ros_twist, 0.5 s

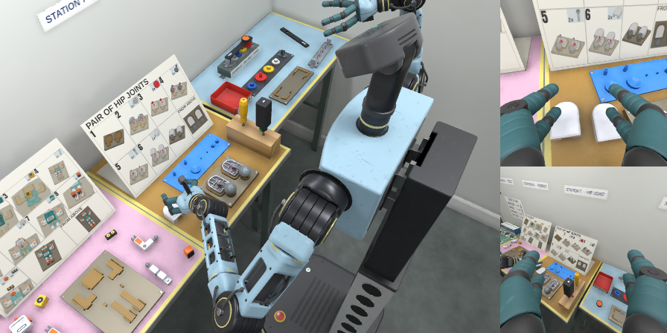R 328 -328 520, 84 45 -29, 49 -87 7, 112, tips 19 -66 131, 19 66 131, -19 66 131, -19 -66 131. L 524 169 80, 81 -21 -54, -25 -97 1, 65, tips 19 40 131, 19 -40 131, -19 -40 131, -19 40 131. Base. Camera -69 662 1155, 34 -52 -79, -84 -55 0

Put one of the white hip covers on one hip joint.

right_twist: {linear: {x: 0.000, y: 0.000, z: 0.000}, angular: {x: 0.00, y: 0.00, z: 0.00}}
right_gripper: {position: 0.112}
right_thumb: {thumb_x: 0.000, thumb_y: 0.000, thumb_z: 0.000}
right_index: {index_x: 0.000, index_y: 0.000, index_z: 0.000}
right_middle: {middle_x: 0.000, middle_y: 0.000, middle_z: 0.000}
right_ring: {ring_x: 0.000, ring_y: 0.000, ring_z: 0.000}
left_twist: {linear: {x: 0.009, y: 0.036, z: -0.009}, angular: {x: 0.02, y: 0.04, z: 0.13}}
left_gripper: {position: 0.065}
left_thumb: {thumb_x: 0.000, thumb_y: 0.000, thumb_z: 0.000}
left_index: {index_x: 0.000, index_y: 0.000, index_z: 0.000}
left_middle: {middle_x: 0.000, middle_y: 0.000, middle_z: 0.000}
left_ring: {ring_x: 0.000, ring_y: 0.000, ring_z: 0.000}
cmd_vel: {linear: {x: 0.000, y: 0.000}, angular: {z: 0.000}}
